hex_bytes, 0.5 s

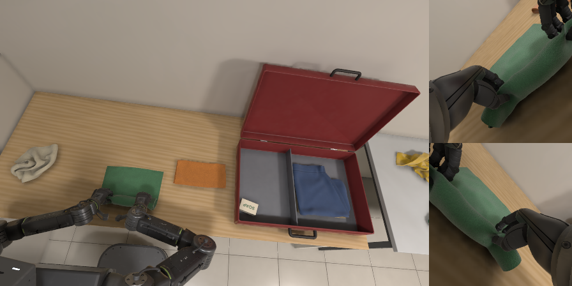R -218 1138 235, 0 100 5, -1 -5 100, 3, tips 16 33 104, 22 49 105, 3 48 105, -11 43 102, -24 44 92. L -379 1139 247, 1 100 5, -16 5 -98, 8, tips 17 -31 104, 21 -52 106, 4 -51 106, -11 -47 104, -23 -46 92. Base. Camera 1965, 11 89 45, 99 -12 0

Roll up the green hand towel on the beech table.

7F28F97E7B398087FBFFF8008008007FC7F38058008008007FE7F38058007EF8007E67017EA4B4804802FFF8008008007FE80C7FA8008008008008008007FF80D800800800800
